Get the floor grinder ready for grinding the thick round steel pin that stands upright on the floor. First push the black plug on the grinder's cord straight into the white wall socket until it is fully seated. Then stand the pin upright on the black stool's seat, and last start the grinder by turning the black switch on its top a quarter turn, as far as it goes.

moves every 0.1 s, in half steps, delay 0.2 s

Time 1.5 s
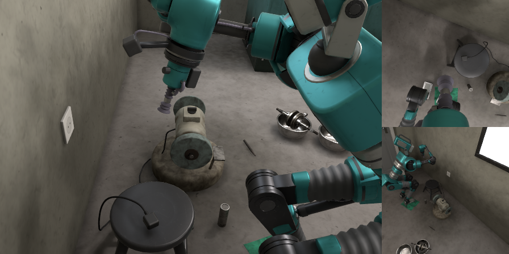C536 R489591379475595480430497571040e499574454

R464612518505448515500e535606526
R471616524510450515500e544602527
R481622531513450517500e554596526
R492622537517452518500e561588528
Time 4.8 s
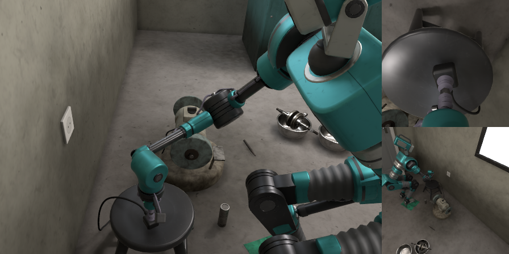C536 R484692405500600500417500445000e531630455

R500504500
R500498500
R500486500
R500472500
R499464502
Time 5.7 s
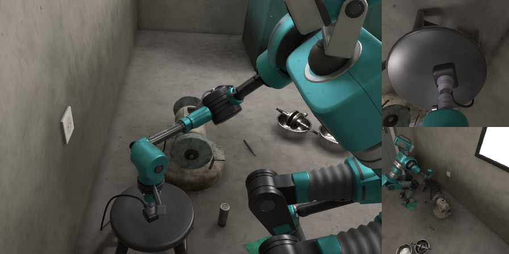C536 R484682405500600500417500445000e530628458

hold
hold
R489494510497512510500e514504508
R480486521493524519500
R477484526492528521500
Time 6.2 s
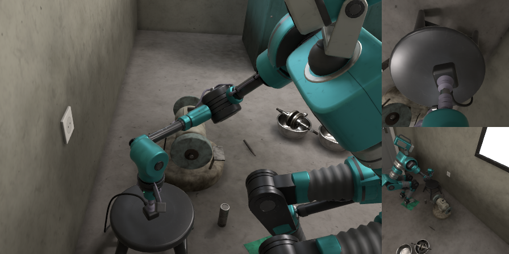C536 R484682405499600500416499446000e531628459

R477486526492530521500
R477486526489530522500
R474484527489530522500
R477486526489530522500
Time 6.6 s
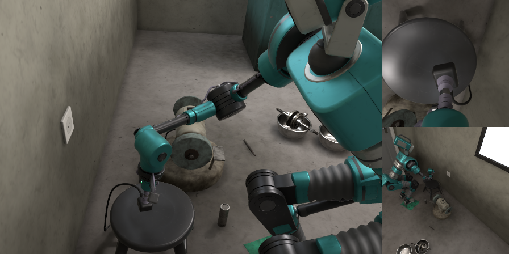C536 R478678412480598494407479469000e536628465

R477486526489528522500
R476484528489528522500
R476484528488530520500
R475484525486528522500
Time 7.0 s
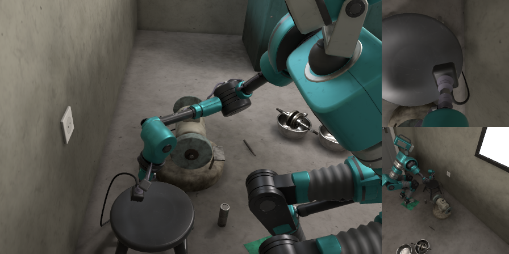C536 R473675418463593493407463493000e541628470

R475486525486528522500
R477486526485528521500
R476484528485526521500e526510504
R476484528483526520500
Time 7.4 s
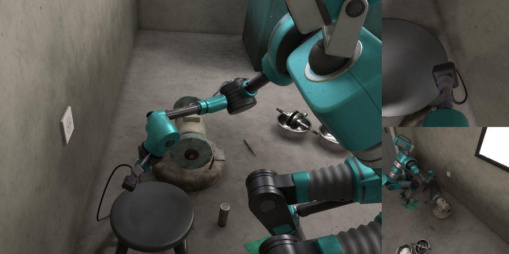C536 R468672423449586493415450515000e546628473

R477486526482524522500
R477486526482524522500
R475484525480524521500
R475484525478522521500
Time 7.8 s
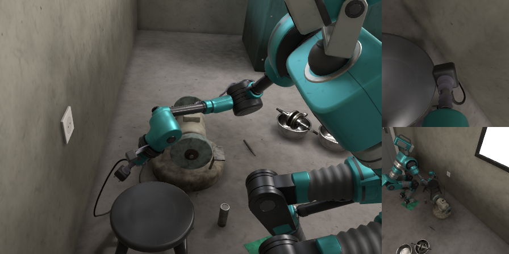C536 R462668430433574493431441541000e551630473

R477486526475520522500
R477484526475518522500
R476484528476518520500
R476486528473516521500
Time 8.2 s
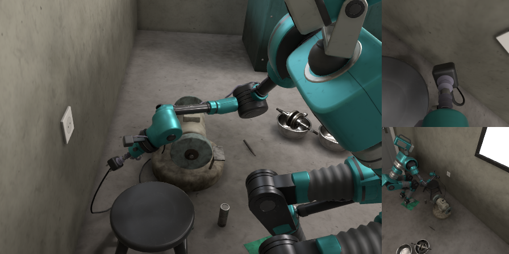C536 R457665435422562492446440559000e556632472

R477486526473516521500
R475484525471514520500e512514480
R477484526471514520500e509516473
R476486528473514521500e506514475
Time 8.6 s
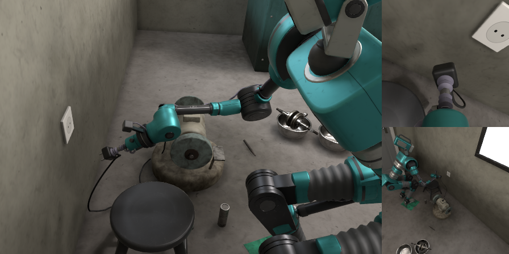C536 R451661441411545490466449579000e558634470

R476486528470512522500e498508485
R475484525470510522500
R475484525471510520500
R477486526471510520500
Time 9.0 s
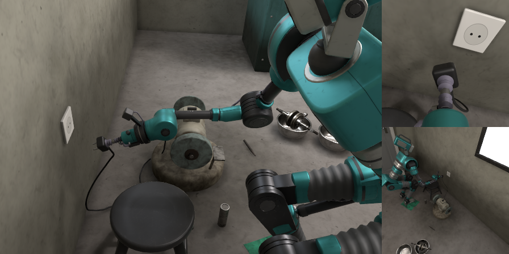C536 R446658447404528491481465592000e557635467

R477484526470510522500
R477484526470508522500
R477486526471508520500
R482488522475506518500
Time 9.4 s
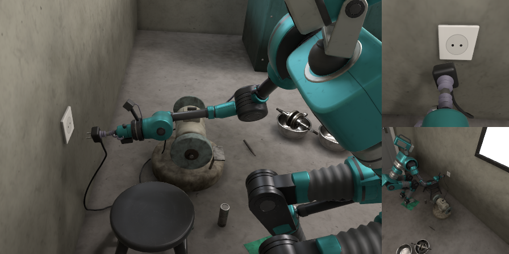C536 R440654453401510493492484598000e552631472

R485490517480506514500
R490494508489504507500
hold
hold
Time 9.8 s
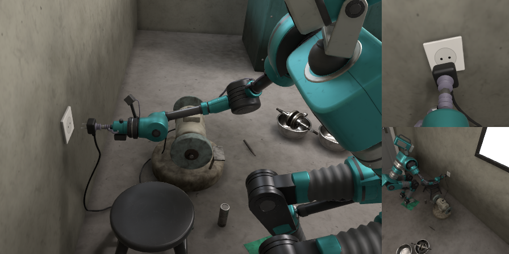C536 R437652457400500497497499600000e548629473

R489500498
R477500495
R474500493
R477500495
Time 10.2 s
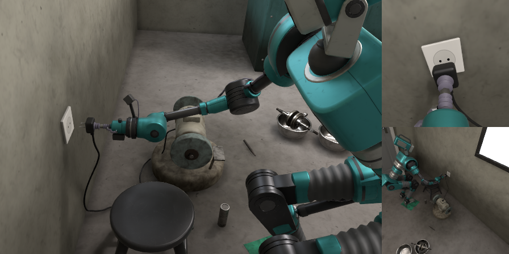C536 R435652457400500497497499600000e545628472

R481500500
R484500500
R485498498
R487500499
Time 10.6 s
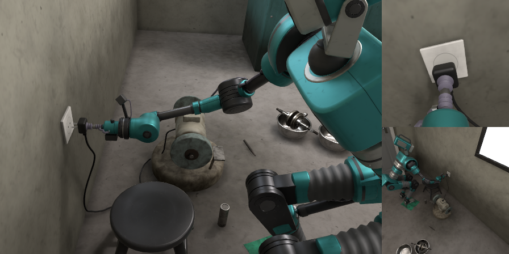C536 R430652456400500497497499600000e540627471

R486500501
R484500500
R479500499
R475498499
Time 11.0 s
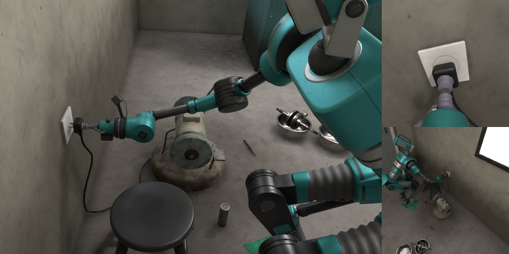C536 R427652456400500497497499600000e537626470

R475498499
R473498498
R472498499
R473498498
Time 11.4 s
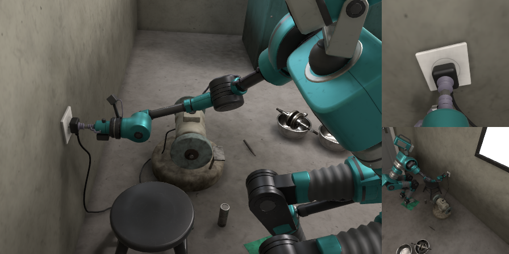C536 R424653456400500497497499600000e533624468

R473498498
R475498499
hold
hold
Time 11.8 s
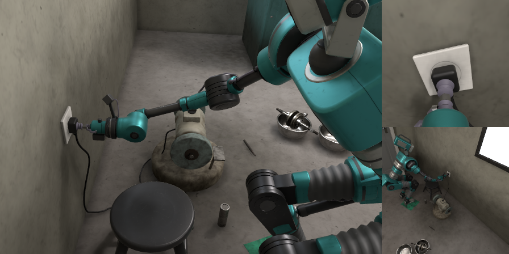C536 R422653456400500497497499600000e530623468

R487498499
R494498499
R498498499
R503500499
hold
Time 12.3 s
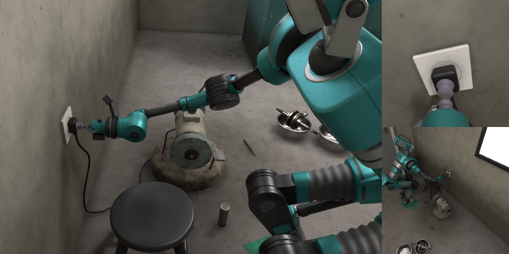C536 R422653456400500497497499600000e531623468

hold
R503500499500500500530
hold
hold
hold
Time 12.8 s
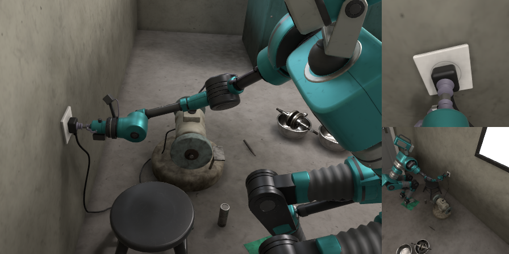C536 R422652456400500497497499600000e531623468

hold
Re490488505
hold
Re486484508
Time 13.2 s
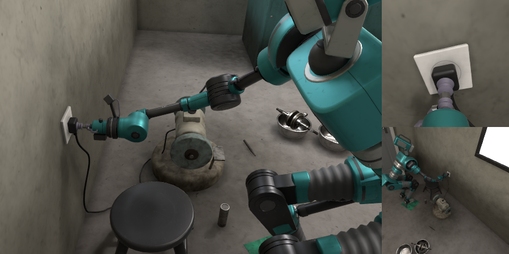C536 R423653455400500497497499600040e531622469

hold
Re486484508
R513500501
R537500501
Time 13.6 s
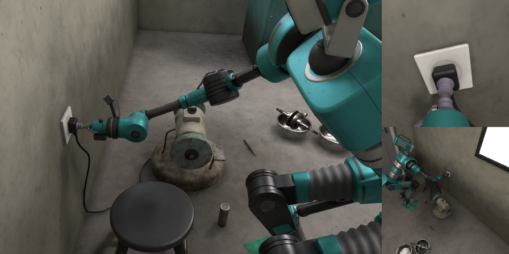C536 R423652455400500497497499600040e529619471

R562502502499500497500
R582506503500502493500
R592514502498506485500
R595522502496508476500
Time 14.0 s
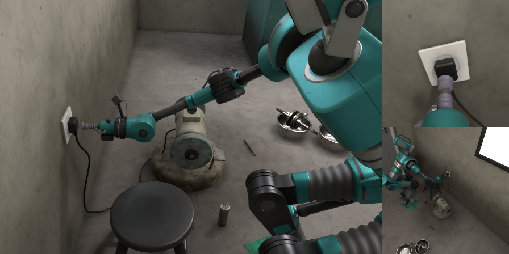C536 R433653456400502497497499600040e542623478

R593526501494510471500
R591528501495512469500
R591530501494512468500
R589532500495512466500
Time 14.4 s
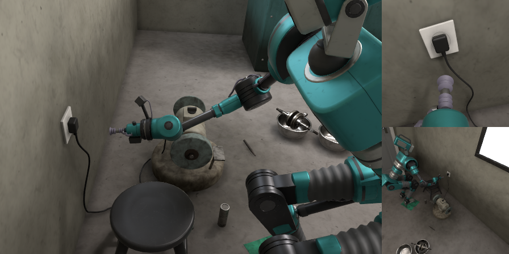C536 R456658456403524504505503600040e564630478

R589532500495510466500
R591532501495510466500
R589532500495512466500
R589532500496512465500
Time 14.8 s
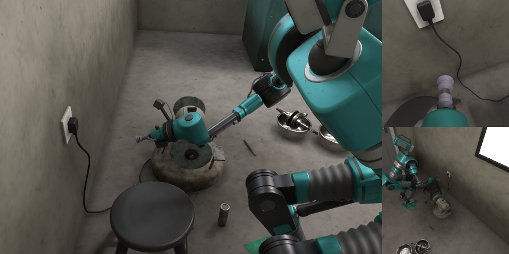C536 R476665456413548510514505599040e575623486

R589532500496512465500
R589534500495512466500
R591538501495512466500
R591540501495512466500
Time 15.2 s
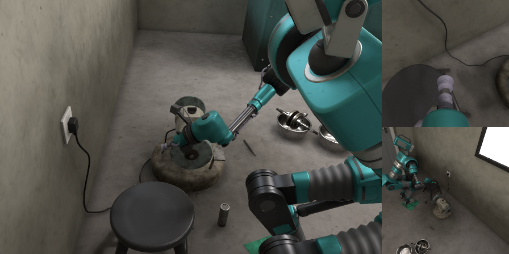C536 R494671457428568514522504597040e581617492

R591546501496512467500
R588552502495510469500
R586556501497510470500
R583560502498510473500
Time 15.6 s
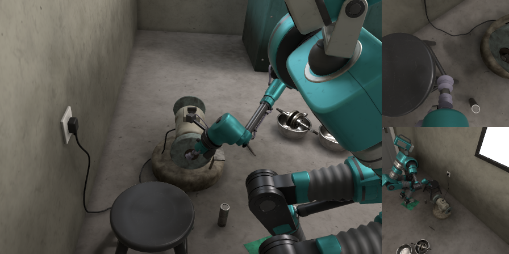C536 R517683457451586516532501595040e586613493

R577566500497508475500
R572574502497508477500
R566578503500506481500
R560582501500504484500
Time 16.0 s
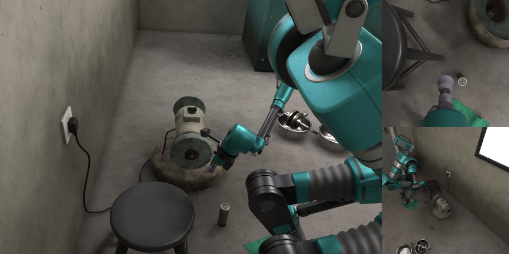C536 R534698457470594518538495592040e591615490

R554586500503504488500
R544588501502504492500
R534580502503502495500
R525566501
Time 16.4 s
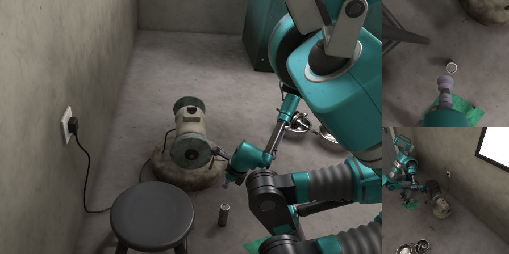C536 R546715457479596519540490591040e594623482

R514542499
hold
R501502498
hold
